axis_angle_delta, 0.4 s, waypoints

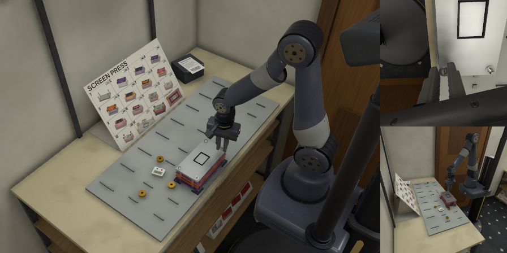R 372 38 116, 0 0 -100, 97 25 0, 15. Base. Camera -93 852 1153, 42 -57 -71, -80 -60 -1

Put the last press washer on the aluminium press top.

position: 0.3 -0.8 -0.3; rotation: -0.61 0.79 0.00 0.5; gripper: 1.3
base: 0.0 0.0 0.0
